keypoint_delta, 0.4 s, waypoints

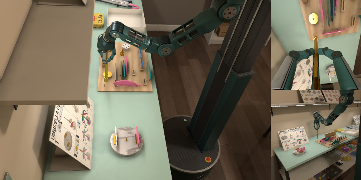R -94 955 1131, -1 100 0, 79 0 -62, 9, tips 0 -12 152, 11 6 152, -12 7 152. Base. Camera 1183, 5 72 69, 100 -7 0

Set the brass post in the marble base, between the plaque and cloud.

R558451366504500493503499510t500519489i476486482m524486483 B500500500
